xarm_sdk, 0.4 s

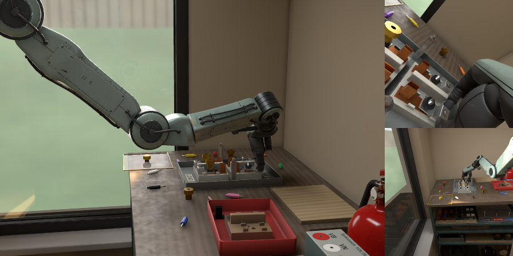R 755 206 54, 18 11 -98, 17 98 14, 11, tips 21 33 148, 21 72 149, 8 54 75, -13 52 67. Base. Camera 219 -1144 500, 22 95 -22, 97 -23 0
arm.set_servo_cartesian([754.6, 206.2, 54.2, 171.8, 9.2, 168.9])
arm.set_gripper_position(80)
arm.move_thumb(20.9, 33.3, 148.3)
arm.move_index(21.3, 72.1, 148.7)
arm.move_middle(8.1, 54.3, 75.3)
arm.move_ring(-13.3, 51.9, 66.8)
base.move(0.0, 0.0, 0.0)

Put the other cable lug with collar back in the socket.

arm.set_servo_cartesian([763.4, 208.0, 64.2, 171.9, 9.1, 169.2])
arm.set_gripper_position(105)
arm.move_thumb(20.9, 34.1, 148.0)
arm.move_index(20.3, 80.4, 149.9)
arm.move_middle(8.0, 54.0, 76.0)
arm.move_ring(-13.4, 51.9, 66.7)
base.move(-0.1, 0.0, 0.0)
